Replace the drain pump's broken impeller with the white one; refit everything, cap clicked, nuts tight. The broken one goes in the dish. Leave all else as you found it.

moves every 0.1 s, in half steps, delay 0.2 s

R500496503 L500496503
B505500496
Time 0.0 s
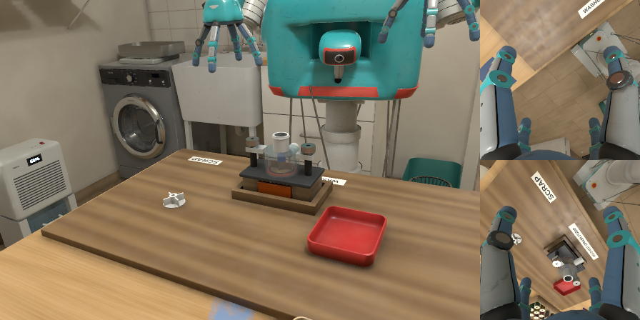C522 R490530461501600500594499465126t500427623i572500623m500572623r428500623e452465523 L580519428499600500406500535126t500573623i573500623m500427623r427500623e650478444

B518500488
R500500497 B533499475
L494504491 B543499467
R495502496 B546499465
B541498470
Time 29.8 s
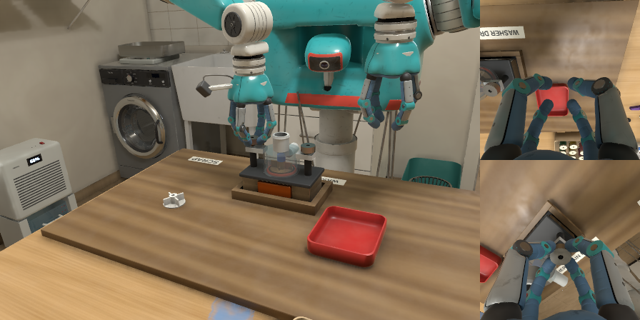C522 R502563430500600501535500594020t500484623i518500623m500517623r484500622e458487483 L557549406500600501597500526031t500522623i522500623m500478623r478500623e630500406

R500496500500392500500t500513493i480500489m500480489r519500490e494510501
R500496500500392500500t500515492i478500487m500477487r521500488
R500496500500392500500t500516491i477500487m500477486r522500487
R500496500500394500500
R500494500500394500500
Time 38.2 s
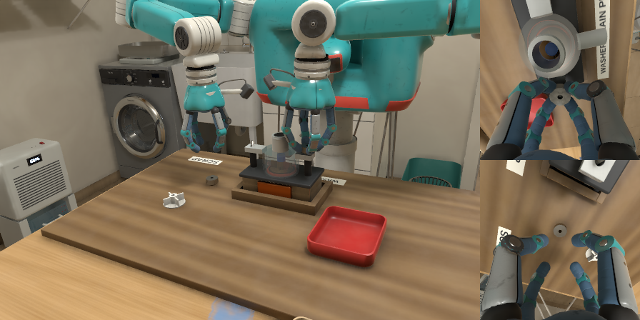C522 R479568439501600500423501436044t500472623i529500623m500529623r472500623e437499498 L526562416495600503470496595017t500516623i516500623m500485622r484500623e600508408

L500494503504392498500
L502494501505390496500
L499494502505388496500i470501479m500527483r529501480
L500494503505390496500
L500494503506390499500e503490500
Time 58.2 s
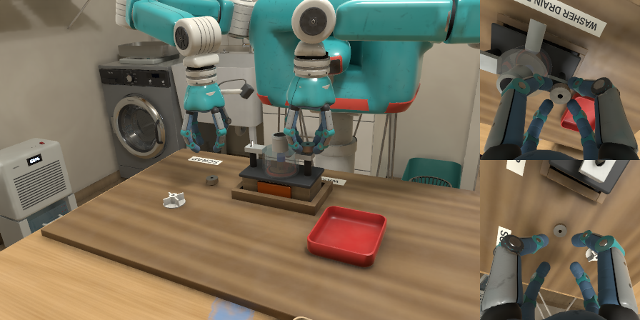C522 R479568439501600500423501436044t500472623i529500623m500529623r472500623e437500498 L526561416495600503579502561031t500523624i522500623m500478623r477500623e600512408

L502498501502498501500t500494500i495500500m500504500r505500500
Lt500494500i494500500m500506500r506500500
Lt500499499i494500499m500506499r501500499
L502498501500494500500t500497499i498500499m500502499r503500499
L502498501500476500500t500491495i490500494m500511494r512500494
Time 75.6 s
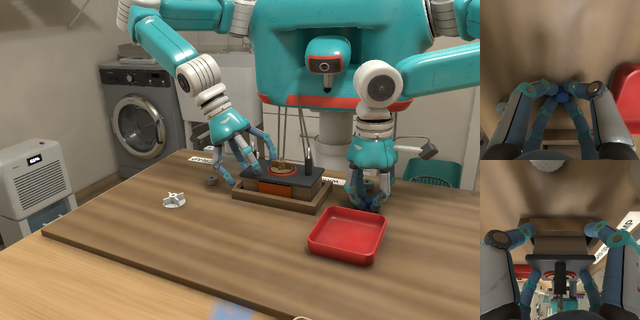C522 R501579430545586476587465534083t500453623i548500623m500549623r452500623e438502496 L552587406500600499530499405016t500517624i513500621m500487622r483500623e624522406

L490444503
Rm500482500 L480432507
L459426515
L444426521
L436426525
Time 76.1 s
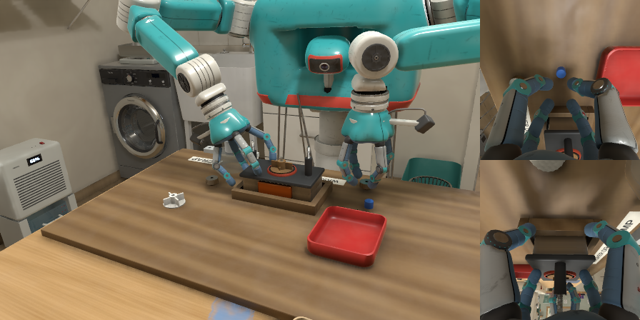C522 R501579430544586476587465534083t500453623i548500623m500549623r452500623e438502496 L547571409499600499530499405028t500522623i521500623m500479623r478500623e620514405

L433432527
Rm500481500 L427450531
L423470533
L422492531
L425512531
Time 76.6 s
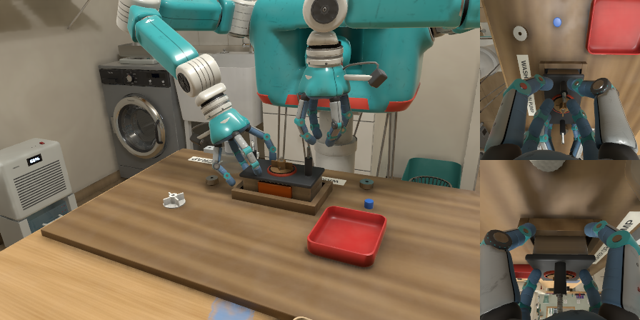C522 R501579430544586476587465534083t500453623i548500623m500549623r452500623e438502496 L528556417500600499530499405028t500522623i521500623m500479623r478500623e600507408

L439532525
Rm500480500 L457546518
L478554509
L493554502
L498542499
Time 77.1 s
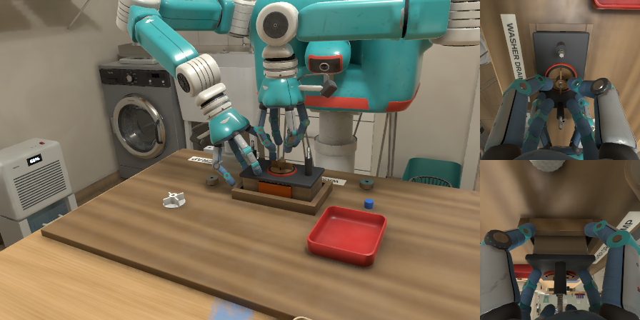C522 R500579430545586476587465534083t500453623i548500623m500549623r453500623e438502496 L514565423500600499530499405028t500522623i521500623m500479623r478500623e586512413

L501528498
L501512498
Rm500479499
hold
hold
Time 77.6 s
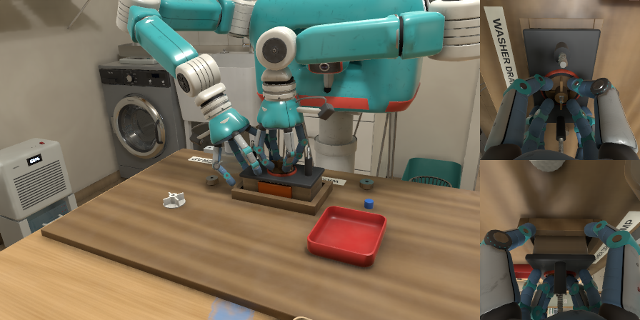C522 R500579430545586477587464534083t500453623i548500623m500549623r452500623e438502496 L514572423500600499530499405028t500522623i521500623m500479623r478500623e586516413

Rr507500500
hold
Rm500479498 L498502496
hold
L500500497
Rm500479498
hold
Lt500495500i496500500m500503500r504500500
L500500497501500498500t500494500i495500500m500504500r505500500
Li495500500m500504500
Lt500500499i495500500m500504500r505500500
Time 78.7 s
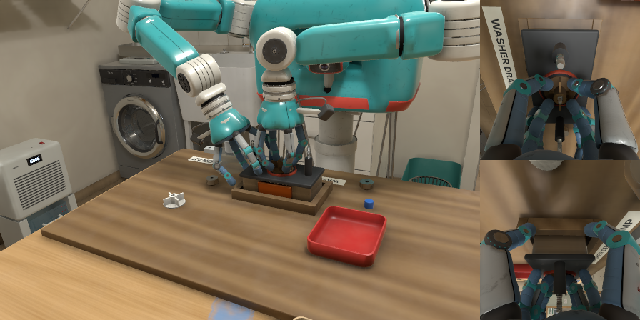C522 R501579430545586477587464534082t500453623i548500623m500548623r453500623e438502496 L514572423500600499530499405026t500520623i520500623m500480623r480500623e586516413

Li495500500m500504500r505500500
L500500500i495500500m500504500r505500500
Rr506500501 Li495500500m500505500r505500500
Li494500499m500505500r503500500
Lt500496499i492500496m500507497r508500496
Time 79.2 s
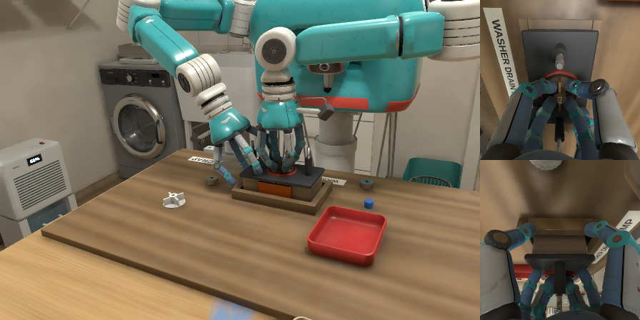C522 R501579430545586477587464534082t500453623i548500623m500548623r453500623e438502496 L514572423500600500530500405019t500519623i514500624m500485623r486500623e586516413

Lt500485493i477500485m500521486r522500486
Rr505500500 L500498497t500477485i466500471m500532472r534500472
L500488497t500478484i464500467m500534469r536500468
Rm500479499 L498476496500502500500i465500469m500532472
L498464493t500480486i467500471m500530474r536500468
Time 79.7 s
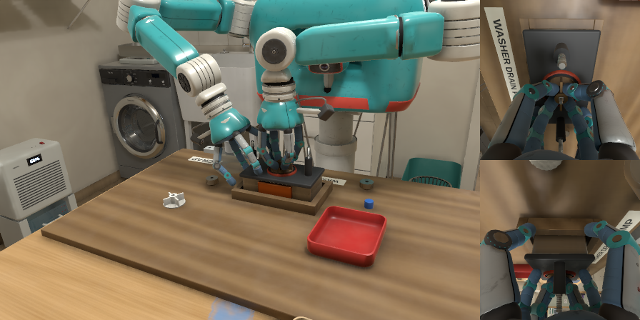C522 R501579430545586476587464534082t500453623i548500623m500548623r453500623e438502496 L514572423501600500530500405009t500513620i509500622m500491621r487500623e586516413

R496522505 L498458493
R494508505 L498452493
R488492509 L500452493
R480470510503500510500 L507456488t500481487i470500475m500527478r534500472
R475450514503500512500m500488498r498500500 L514456475t500486492i476500483m499521486r528500480
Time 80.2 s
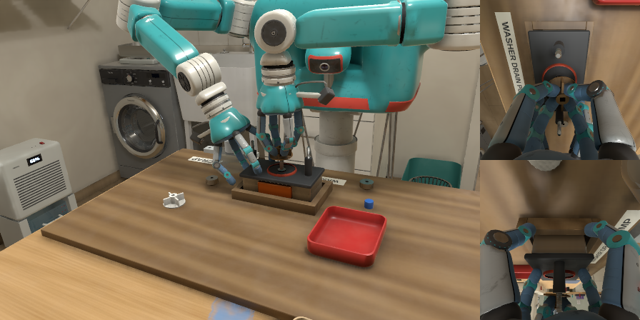C522 R500578431544587478587465534074t500453623i548500623m500540624r456500623e438501497 L514563422500600500529500404008t500513620i509500622m500491621r487500623e586510413

R466436522508500519500m500508500r496500500 L524464458m499521486
R454440528514502525500m500517501r495500500 L532478444m499521486r529500479
R449452522514504525500m500517501 L530498443t500486491m499521485
R452470511514508521500m500512500 L531518445
R450492493516516519500m500506500 L533534439
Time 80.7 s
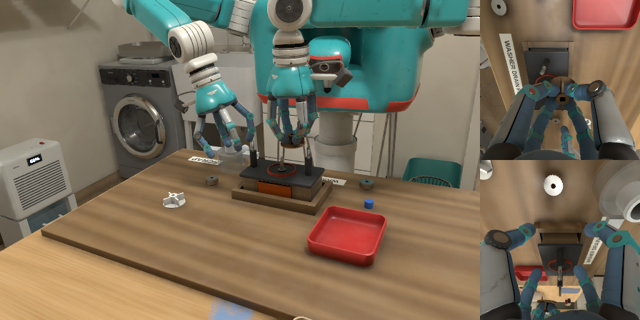C522 R489565436527595485593478530076t500453623i548500623m500542623r453500623e437487502 L520556410500600500529500404009t500514621i509500622m500491621r487500623e592507410

R446514475515522516500 L536546432m499521486
R440532460514530515500 L538550429m499521486
R434542451514536515500 L540552430500500500500m499521486
R437542451514538515500 L536548435i476501483m498521486
R440538453511536516500 L534542438i476501483m498521486r529501478
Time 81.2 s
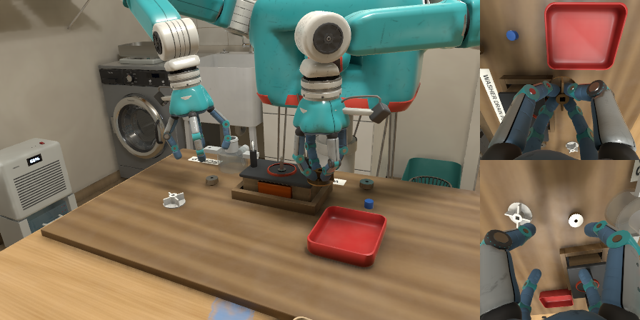C522 R472570429510599495599490505081t500453623i548500623m500547623r452500623e443489495 L530569391500600500529500404009t500513621i509500622m500491621r487500623e600513408

R455528467506526512500 L526530455i476501483m498521486r529501478
R471518479503516510500 L519520472i476501483m498521486r529501478
R486508489501508506500 L510508487i476501483m498521486r529501478
Li476501483m498521486r529501478
Li476501483m498520486r529501478
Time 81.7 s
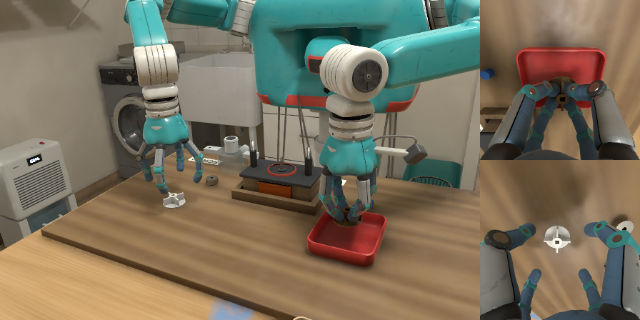C522 R462578420500600500599500483081t500453623i548500623m500547623r452500623e449496487 L536577380500600500529500404009t500513621i509500622m500491621r487500623e603517407

Li476501483m498520486r529501478
Li476501483m498520486r529501478
Li476501483m497520486r529501477
L500496503i477501483m497520486r530501477
L501494506i477501483m497520486r530501477
Li477501484m497520487r530501478
Li477501484m497520487r530501478
Li477501484m497520487r530501478
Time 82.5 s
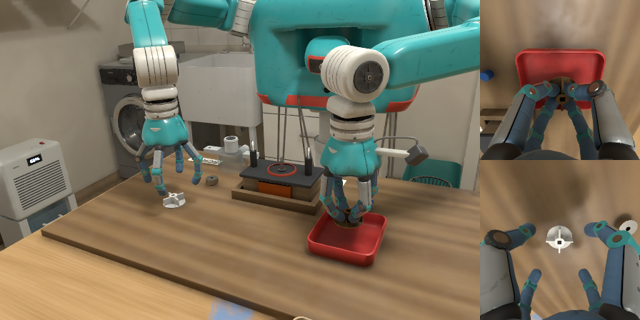C522 R462578420500600500599500483081t500453623i548500623m500547623r452500623e449496487 L536576381500600500529500404009t500513621i510500622m500491621r487500623e603517407

Lt499485491i477501484m497520487r530501478
Rt500508500i492500500m500493500r507500500 L500504503t499485491i477501484m497520487r530501478
Rt500512500i488500500m500488500r512500500 L502516504t499485491i477501484m497520487r530501477
Rt500512500i488500500m500488500r512500500 L502528504t499485491i477502484m497520487r530501477
Rt500512500i488500500m500488500r512500500 L502532504t499485491i477502484m497520487r530501477
Rt500512500i488500500m500488500r512500500 L502528504t499485491i477502484m496520487r530501477
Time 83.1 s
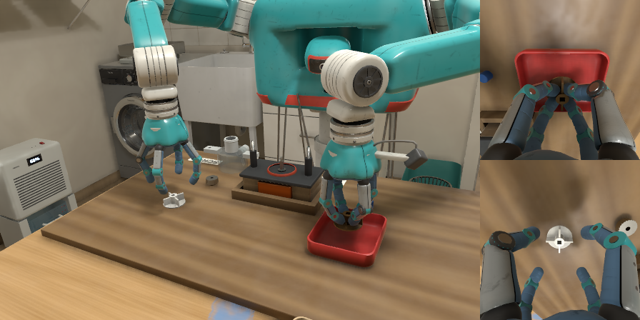C522 R462578420500600500599500483063t500463623i539500623m500539623r461500623e449496487 L536580381500600500529500404009t500513621i510500622m500490621r487500623e603519407

Rt500512500i488500500m500488500r512500500 L502522501t499485491i477502484m496520487r530501477
Rt500505500i489500500m500489500r512500500 L502514501t499485491i477502484m496520487r530501477
Rt500505500i495500500m500494500r506500500 Li477502484m496520487r530501476
Rt500503500i495500500m500495500r505500500 Lt499484490i475502483m496521486r531501475
Rt500508497i491500496m500490496r509500496 Lt499482488i472502479m497525482r534501471
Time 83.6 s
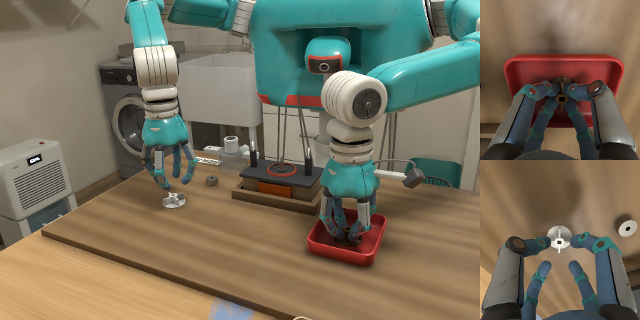C522 R462577420500600500599500483035t500476623i524500623m500524623r476500624e449496487 L536585381500600500529500404009t500513621i510500622m500490621r488500622e603522408

Rt500502500i498500500m500498500r502500500 L502500501t499479485i469501475m497528479r536501467
R502504501 Lt500488493i481501488m498517490r523501485
R500520500500502500500 L502498501500498500500t500499499i498500499m500502499r503500499
R500532500500504500500 Lt500502500i502500500m500498500r499500500
R500534500m500501500r499500500 Lt500503500i503500500m500497500r498500500
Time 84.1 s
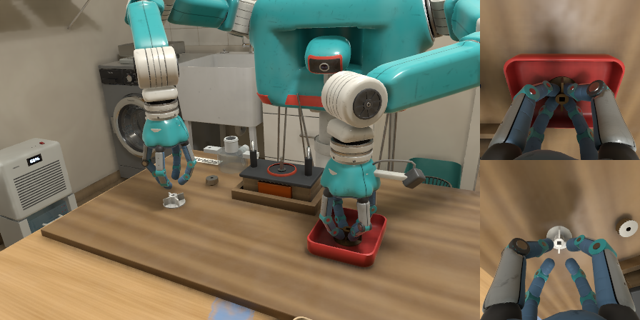C522 R462580420500600500598500483028t500479623i521500623m500520623r480500623e449498486 L536585381500600500529500404010t500514621i510500622m500490622r487500623e603522408

R500532500500502500500 L502498501t500503500i503500500m500497500r497500500
R500526500 Lt500503500i503500500m500497500r497500500
R502518501 L500490503t500502500r497500500
L500476503t500499500i502500500r497500500
R500500503 L502462501t500499501i506500500m500495500r496500500
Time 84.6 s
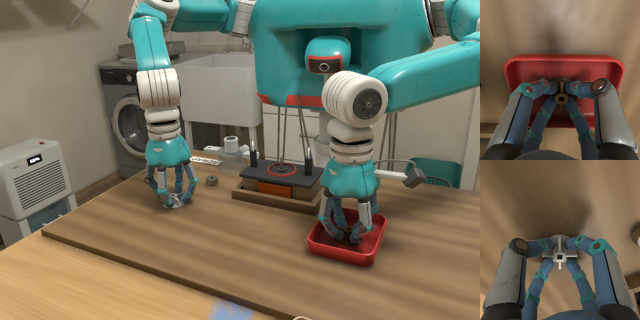C522 R462588420500600500598500481028t500479623i521500623m500521623r479500623e450503485 L536585381500600500530500405019t500518621i514500623m500486622r484500622e603522408

L502458504t500501502m500495501
L508464513t500503502m500495501r497500501
L519476529i503500501m500496501
L531488545t500502501
Rm500501501 L539496564
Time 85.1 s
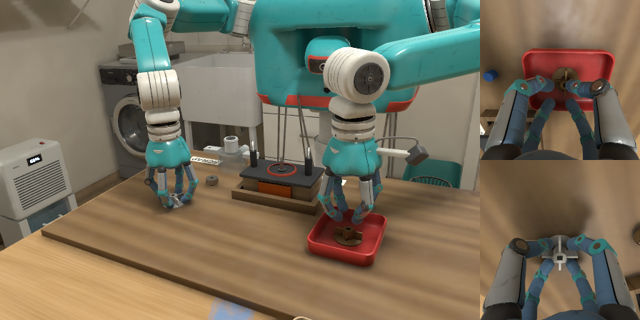C522 R462588420500600500598500481028t500479623i521500623m500521623r479500623e450503485 L538577384500600500530500405025t500520623i520500623m500481623r480500623e607517406

L545496573
L547496575
Rm500502501r499500501 L542498564
L530498547
Rr499500500 L517498528
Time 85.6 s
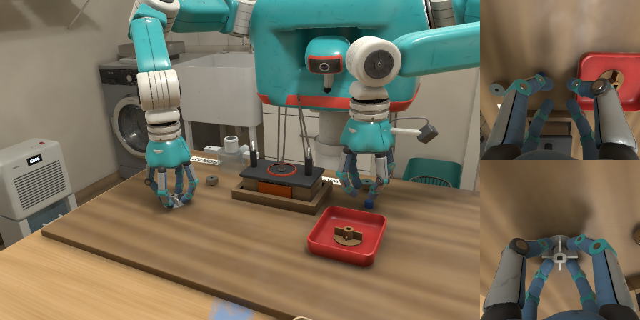C522 R462588420500600500598500481028t500479623i521500623m500520623r479500623e450503485 L549576402500600499530499405028t500521623i521500623m500479623r479500623e622516405

L508496513
hold
hold
Rm500503501
Rt500505500i495500500m500496500r505500500
hold
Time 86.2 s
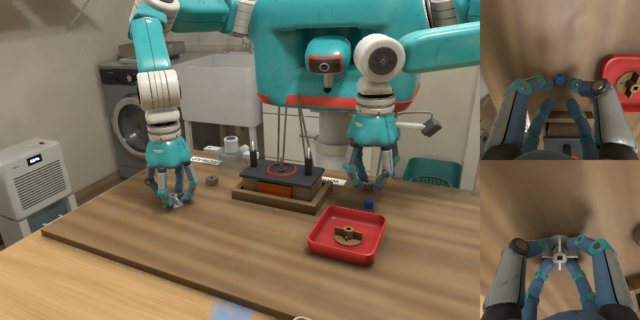C522 R462588419500600500598500481028t500479623i521500623m500521623r478500623e450503485 L552576406500600500530500405028t500521623i521500623m500479623r479500623e624516405

Rt500501500m500495500
Ri495500500m500495500r500500499
R500500503i495500500m500495500r499500499
Ri501500500m500496500
Ri501500500
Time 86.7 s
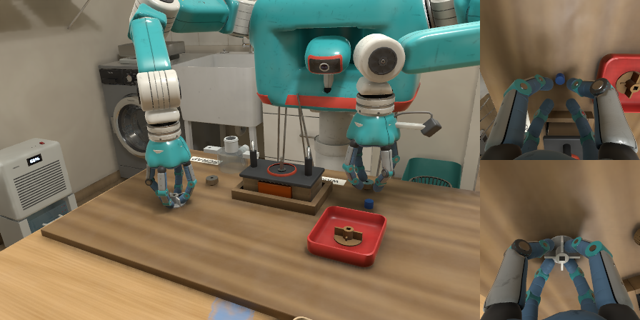C522 R462588420500600500598500481021t500481624i515500623m500515623r480500623e450503485 L552576406500600500530500405028t500521623i521500623m500479623r479500623e624516405

Rt500507497i492500496m500492496r510500497
Rt500514494i482500491m500484491r519500492
Rt500510496i487500494m500489494r513500495
R500490503t500507497i491500496m500491495r509500496
R500472503i491500495m500490494r510500495
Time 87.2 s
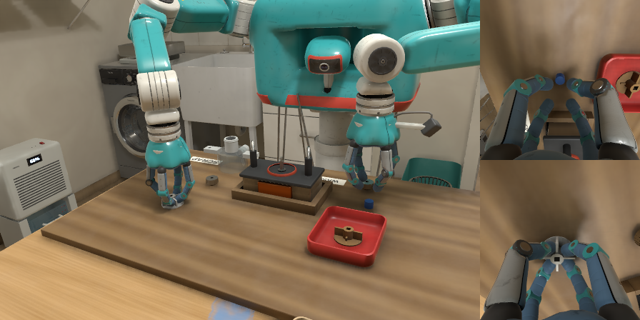C522 R462588420500600500598500481011t500485622i510500621m500509621r486500621e450503485 L552576406500600500530500405028t500521623i521500623m500479623r479500623e624516405

R509456502500498500500t500508496i489500494m500489493r511500494
R523446502500494500500t500509496i488500494m500488493r512500494
R542442504500490500500 L502498501
R564440505500484500500
R579442504500480500500
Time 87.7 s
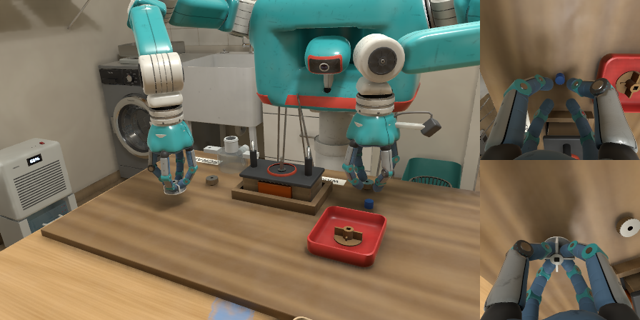C522 R466577420500600500599500485010t500485622i509500621m500509621r486500621e450496486 L552576406500600500530500405028t500521623i521500623m500479623r479500623e624516405

R585442506500478500500
R585440506500478500500
R588440506500478500500e539458491
R581446505500480500500
R571454505501482498500
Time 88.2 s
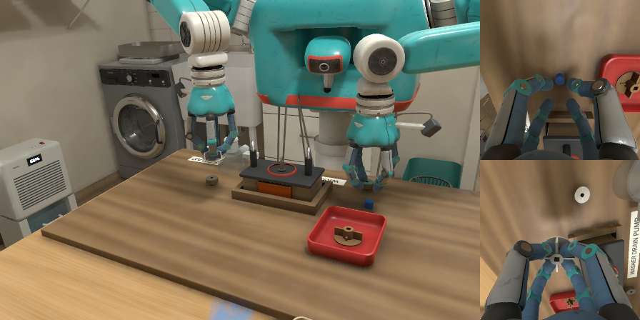C522 R489562421500600500600500505010t500485622i509500621m500509621r486500621e459485484 L552576406500600500530500405028t500521623i521500623m500479623r479500623e624516405

R561470505501484498500
R554490505500486500500
R553508502500486500500
R558526503498484499500
R556532505498486499500
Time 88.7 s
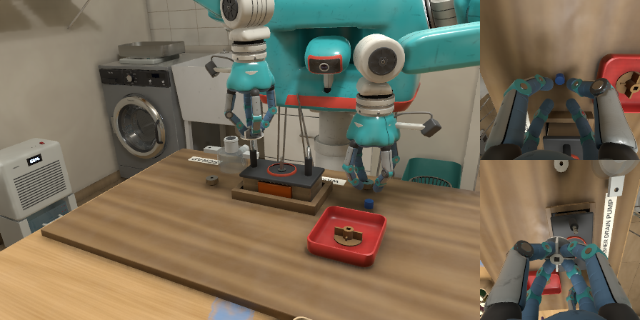C522 R506557422500600501598500520010t500485622i509500621m500509621r486500621e467482480 L552576406500600500530500405028t500521623i521500623m500479623r479500623e624516405

R544528505500488500500
R528516503500492500500
R512506501t500509495m499489494
hold
hold
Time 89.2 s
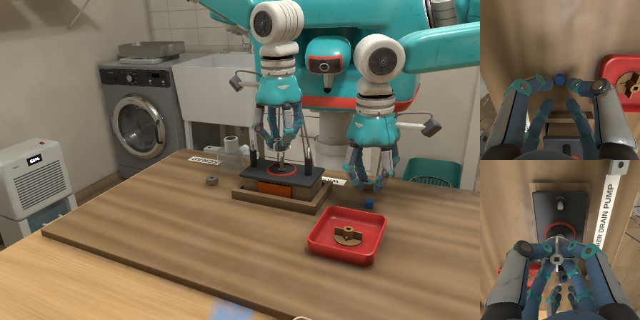C522 R515563423500600500596500529010t500485622i509500621m500509621r486500621e472485477 L552576406500600500530500405028t500521623i521500623m500479623r479500623e624516405

R500496503
R502500504i489501493m499489493r512501493
R505508504i489501493m499489493r512501493
R505516504499500502500i489501493m499489493r512501493
R504518505i489501494m499489494r512501494
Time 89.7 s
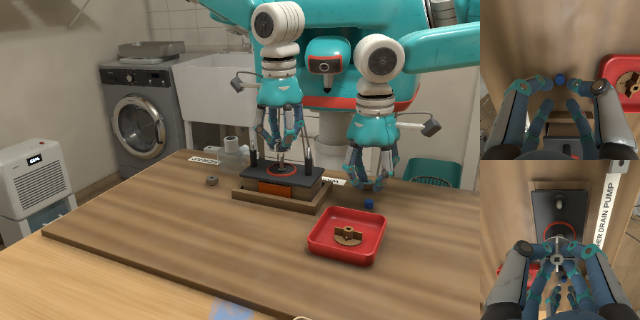C522 R516564423500600500596500529010t500486622i509500621m500509621r486500621e473486477 L552576406500600500530500405028t500521623i521500623m500479623r479500623e624516405

R502516504i489501494m499489494r512501494
R500516503i489501494m498489494r512501494
R502514501i489501494m498489494r512501494
R502512501i489501494m498489494r512501494
R502510501i489501494m498489494r512501494
